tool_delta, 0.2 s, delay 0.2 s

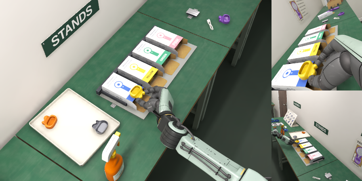R 1 953 679, -69 50 52, 60 0 80, 16, tips 19 33 149, 20 82 150, 8 53 79, -13 49 71. Base. Camera 1008, -2 80 60, 100 3 0

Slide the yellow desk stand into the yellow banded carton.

R500545483503503498485t502514496i502486496m500501498r500501497 B500500500
